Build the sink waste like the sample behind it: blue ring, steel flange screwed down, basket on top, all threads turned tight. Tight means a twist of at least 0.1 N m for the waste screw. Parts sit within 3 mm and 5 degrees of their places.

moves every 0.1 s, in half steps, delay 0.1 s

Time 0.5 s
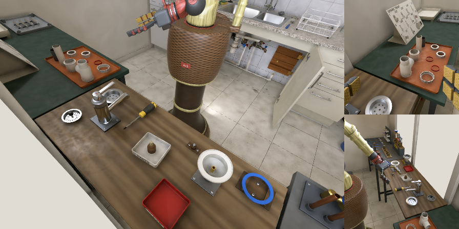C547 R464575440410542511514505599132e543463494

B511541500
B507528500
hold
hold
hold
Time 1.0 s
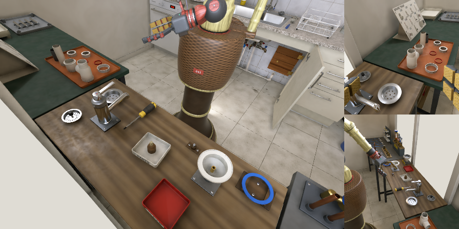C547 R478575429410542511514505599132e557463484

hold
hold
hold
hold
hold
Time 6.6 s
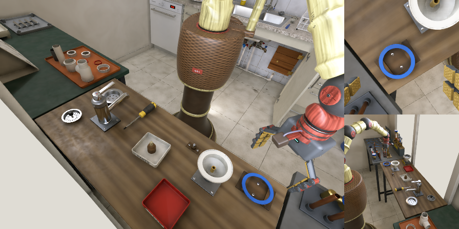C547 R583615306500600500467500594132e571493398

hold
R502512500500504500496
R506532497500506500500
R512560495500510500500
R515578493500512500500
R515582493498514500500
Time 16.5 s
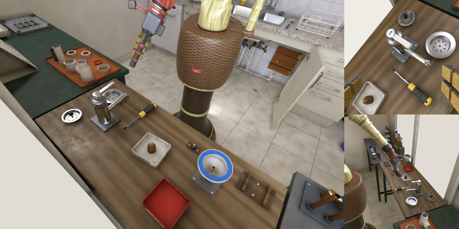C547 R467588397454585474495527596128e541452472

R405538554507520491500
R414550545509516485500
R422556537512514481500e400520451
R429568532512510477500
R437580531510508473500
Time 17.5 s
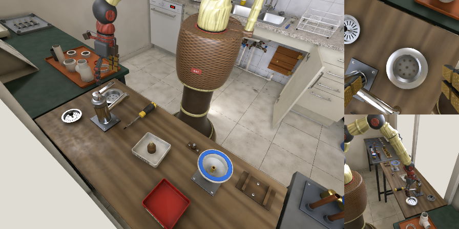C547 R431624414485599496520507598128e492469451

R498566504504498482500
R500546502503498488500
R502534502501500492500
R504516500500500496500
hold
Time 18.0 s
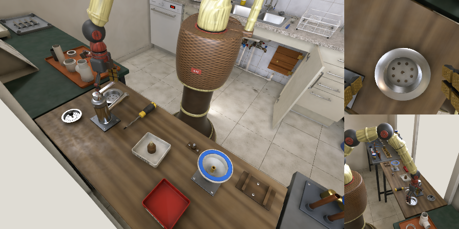C547 R429640415499600500519500598128e481484447

hold
hold
R502496502
hold
hold
R504498500
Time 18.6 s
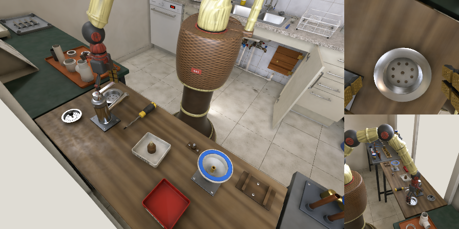C547 R429641415500600500519500598128e480485447

hold
hold
hold
R508508499500500500496
R514522497
R516532497
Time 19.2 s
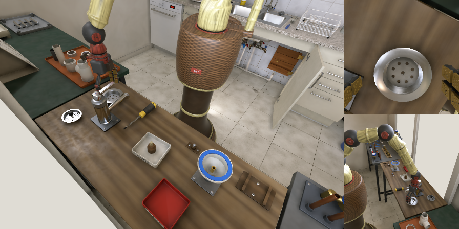C547 R430642415500600500519500598128e480485447

R512530499
R508522501
R504512500
R502504500
hold
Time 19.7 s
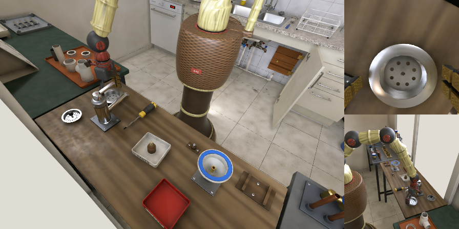C547 R432649414500600500519500598126e479490445

hold
R502496500500500500480
hold
R502496502
hold
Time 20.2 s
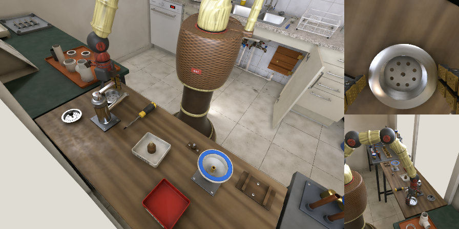C547 R432650414500600500519500598115e479491444

hold
hold
hold
R504496500500500502490
hold
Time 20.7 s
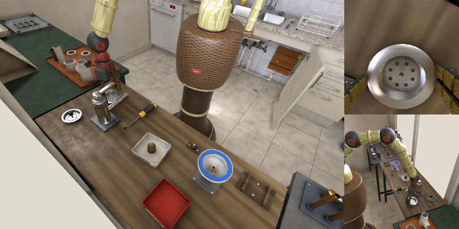C547 R432650414500600500519500598112e479490445

hold
hold
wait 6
R504474500
R504448500
R502414500
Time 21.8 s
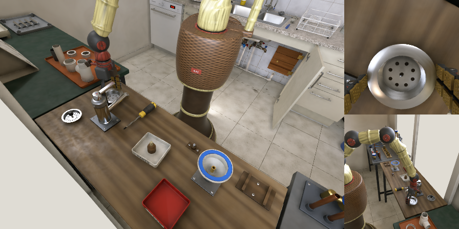C547 R432647414500600500519500598112e479489445

R504396502500498498500
R506382501500494498500
R514382501500490498500
R522382498500488500500
R530384497500488500500
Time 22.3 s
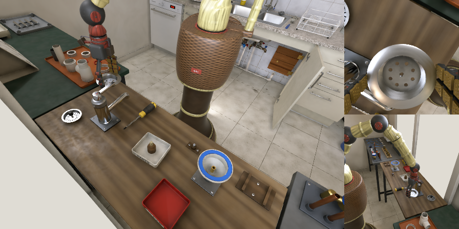C547 R434621414500600499515501599112e489471450

R541388494502486498500
R551394490502484498500
R564402484500480498500
R574410476500478498500
R585424469500474498500
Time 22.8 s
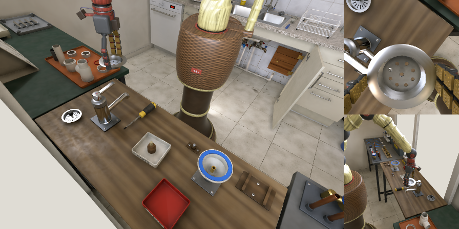C547 R446595411499600500500500600112e505453456

R592436460500472498500
R595450452500470498500
R595460444500468498500
R596474438500466498500
R596484432500466498500
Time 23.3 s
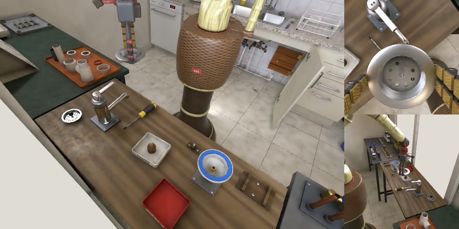C547 R468581400499600500475500597112e522444458

R595494428500466498500
R589500425498466498500
R585506421498466498500
R583512419498466500500
R579518419498468500500
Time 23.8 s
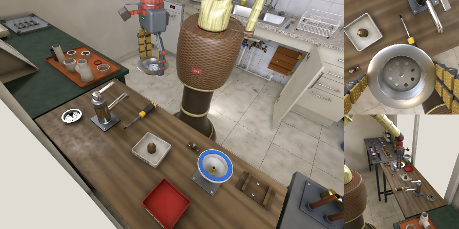C547 R491582381500600501447499585112e531444451

R576522416498468498500
R574526416498470498500
R570528414498470500500
R568532414498472500500
R568534414498472498500
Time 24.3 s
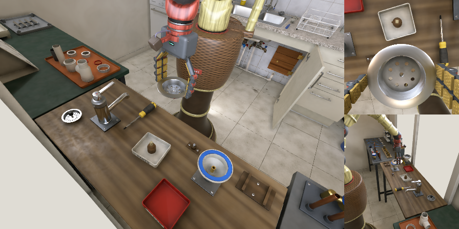C547 R510588359499600501427499568112e537450436

R566538415498474498500
R562540415496476500500
R561544417496476500500
R561546417498476500500
R559550419498478498500
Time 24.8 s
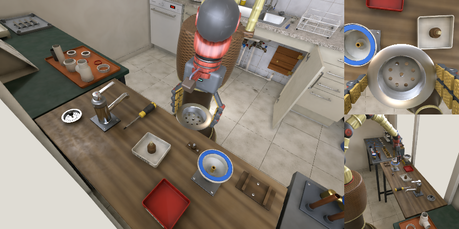C547 R526599337499600501413499550112e542462419

R557550419498480498500
R554550428498480500500
R552548438498482500500
R544542452496486500500
R535534463496488500500
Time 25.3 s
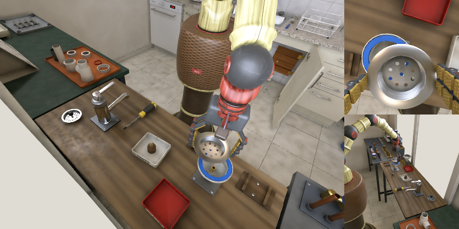C547 R540612318500600501406499534112e548479404

R524524476498492500500
R515516485498494498500
R507506495
hold
hold
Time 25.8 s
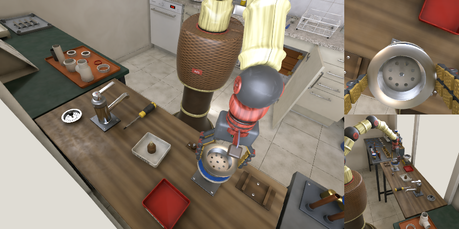C547 R545618313500600500404500529112e551486399

hold
hold
hold
R496496504
hold
hold
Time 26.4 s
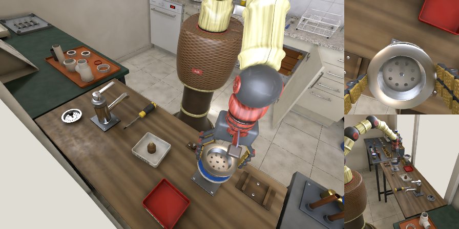C547 R545618313500600500404500529112e551486399

hold
R500506504
R500518504
R500528504
R500526504
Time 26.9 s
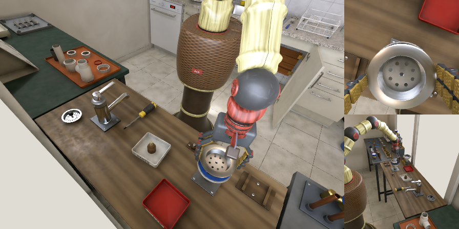C547 R545621313500600500404500529112e551487398

R500522504
R500516504
R500510504
R500506504500500500510
hold
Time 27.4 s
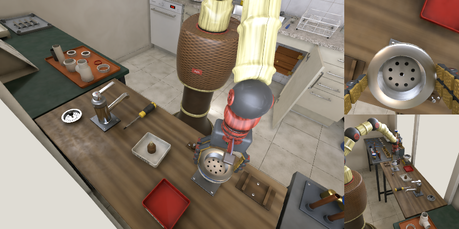C547 R545626313500600500404500529112e551491397

R498498504
hold
hold
hold
hold
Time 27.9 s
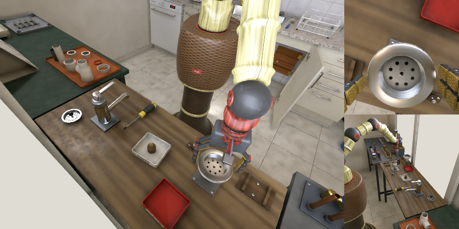C547 R545627313500600500404500529122e551491397

hold
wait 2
R500478504
R497460508500500500460
R489446533500502500460
R478452566500504500460
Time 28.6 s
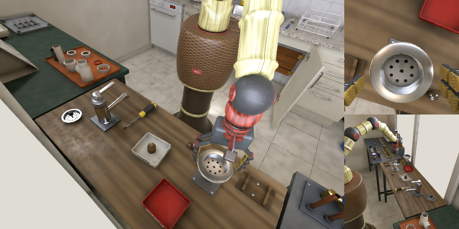C547 R544622314500600500404500529122e551489398

R470470590500508500500
R467496600500508500500
R468526596502508500460
R470546586502508500460
R478558566502506500460
